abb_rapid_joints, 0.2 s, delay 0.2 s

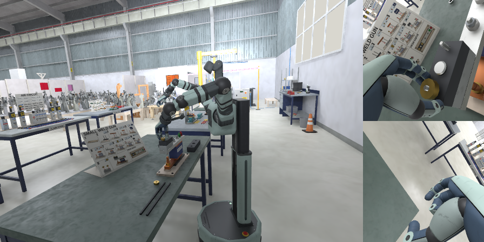R joints 158 53 44 87 75 -13 -52, 510 -407 314, 0 0 -100, 98 -20 0, 26, tips 13 13 91, 13 66 91, 5 37 62, -8 34 55. L joints 170 42 -9 99 5 -49 -80, 466 360 222, 0 0 -100, -63 78 0, 36, tips 13 -15 104, 20 -64 105, 5 -64 105, -8 -34 55. Torso joints 720. Base. Camera 391 1399 518, -3 -98 -19, -100 4 -6
T_ROB_R: MoveAbsJ [158.3,53.3,44.1,87.2,74.7,-13.1,-52.3], vmax, fine, tool0;
T_ROB_R: g_MoveTo 25.8;
T_ROB_R: Set_thumb [13.1,12.8,90.6];
T_ROB_R: Set_index [13.2,65.8,91.1];
T_ROB_R: Set_middle [5.2,36.6,62.1];
T_ROB_R: Set_ring [-8.4,33.8,55.5];
T_ROB_L: MoveAbsJ [170.2,42.3,-9.2,99.4,5.2,-48.5,-79.7], vmax, fine, tool0;
T_ROB_L: g_MoveTo 36.3;
T_ROB_L: Set_thumb [12.8,-15.0,104.3];
T_ROB_L: Set_index [19.9,-64.1,105.3];
T_ROB_L: Set_middle [5.2,-63.7,105.1];
T_ROB_L: Set_ring [-8.2,-33.8,55.1];
Set_torso [719.7];
Set_base [0.0,0.0,0.0];

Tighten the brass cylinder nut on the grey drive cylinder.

T_ROB_R: MoveAbsJ [158.2,53.2,44.1,87.0,74.7,-13.1,-52.3], vmax, fine, tool0;
T_ROB_R: g_MoveTo 25.9;
T_ROB_R: Set_thumb [12.7,12.5,90.6];
T_ROB_R: Set_index [13.1,65.8,91.0];
T_ROB_R: Set_middle [5.2,37.0,62.0];
T_ROB_R: Set_ring [-8.4,33.8,55.6];
T_ROB_L: MoveAbsJ [169.9,14.3,-29.7,114.9,-18.9,-20.2,-32.8], vmax, fine, tool0;
T_ROB_L: g_MoveTo 36.6;
T_ROB_L: Set_thumb [12.9,-14.7,104.3];
T_ROB_L: Set_index [20.0,-63.3,105.3];
T_ROB_L: Set_middle [5.1,-64.7,105.2];
T_ROB_L: Set_ring [-8.2,-33.4,55.0];
Set_torso [718.8];
Set_base [-0.1,0.1,0.0];
